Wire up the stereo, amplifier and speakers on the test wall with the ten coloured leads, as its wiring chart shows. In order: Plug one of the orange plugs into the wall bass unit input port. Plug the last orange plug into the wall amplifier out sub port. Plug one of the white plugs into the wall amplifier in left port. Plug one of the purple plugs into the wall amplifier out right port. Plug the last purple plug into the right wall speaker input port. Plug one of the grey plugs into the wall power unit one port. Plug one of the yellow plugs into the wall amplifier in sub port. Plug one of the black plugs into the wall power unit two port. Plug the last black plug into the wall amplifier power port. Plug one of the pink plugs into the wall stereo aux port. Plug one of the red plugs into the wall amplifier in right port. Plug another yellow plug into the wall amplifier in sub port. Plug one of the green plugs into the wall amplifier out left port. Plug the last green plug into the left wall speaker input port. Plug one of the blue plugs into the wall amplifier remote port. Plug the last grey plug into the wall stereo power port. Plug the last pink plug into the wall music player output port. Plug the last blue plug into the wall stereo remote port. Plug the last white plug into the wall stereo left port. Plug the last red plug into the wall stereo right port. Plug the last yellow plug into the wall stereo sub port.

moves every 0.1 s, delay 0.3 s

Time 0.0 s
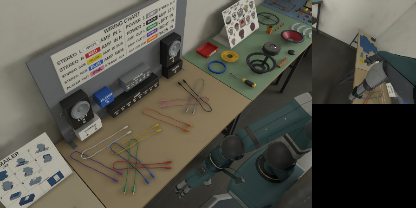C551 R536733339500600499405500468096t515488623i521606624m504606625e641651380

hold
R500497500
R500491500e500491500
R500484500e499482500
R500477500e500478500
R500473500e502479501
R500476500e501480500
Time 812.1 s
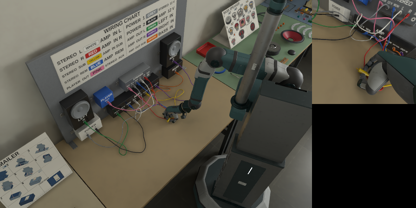C551 R519834490477595477421496561001t517534606i519557607m506544570e570700483

R502503500492509505500
R502503500493508505500
R502503500493507505500
R502503499495505504500
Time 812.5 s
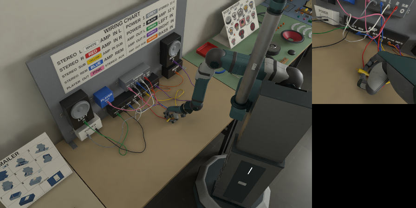C551 R519834490467590471431498572001t517534606i519557607m506544570e570702483

hold
hold
hold
R502503500500500499500t500502499i500497499
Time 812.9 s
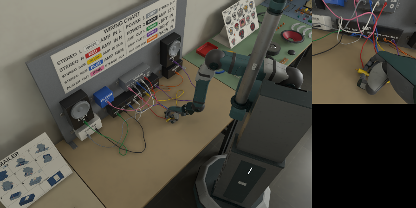C551 R519834490457584467439499579001t517534606i519557607m506544570e570704484

R502502500t501506497i501493497m500500499
R502500499t501510495i502490495m500500497
R502498499t501511494i502489495
R501494499m500500497
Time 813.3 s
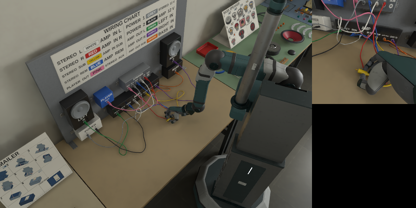C551 R519834490457584467439499579001t518534606i519556607m506544570e570704484

R500489500t501508497i501493497m500500497
R500486500t501505498i501495498m500500497
R500484500m500501498
R499483499m500501498
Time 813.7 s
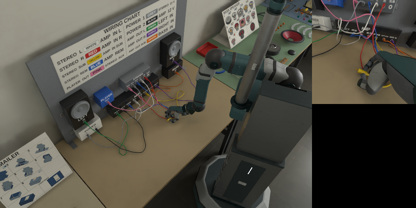C551 R520832490457584467439500579000t517535606i519555607m506544566e570703484

R500485499
R500488500
R500491500
R500495499
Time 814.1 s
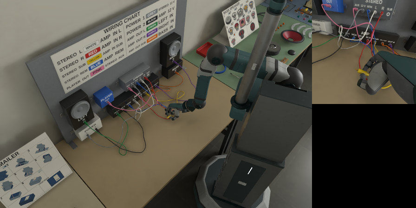C551 R519825490457584467439500579001t518534606i519556608m506545563e571697483

hold
R500500500
hold
R500498501499501500500
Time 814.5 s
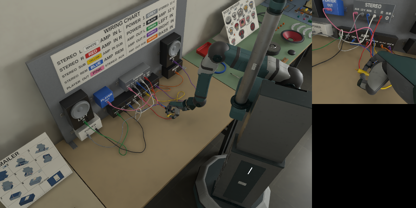C551 R519822489457584467439500579001t518534606i519556608m506545563e572693483

R499488503497503499500
R499477505494506498500
R498468507491509497500
R498461509489511496500
R497457512487514495500t501506497i501493496
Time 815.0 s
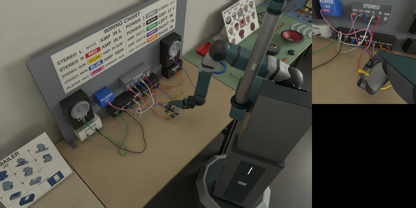C551 R519819490457583465441503581001t518534606i519556608m506545563e573690483

R496457514485517495500i501494497
R496466515484519494500t501507497i502493496
R495476516484520493500t501508496i502492495
R494481516484521492500t501509496i502491495
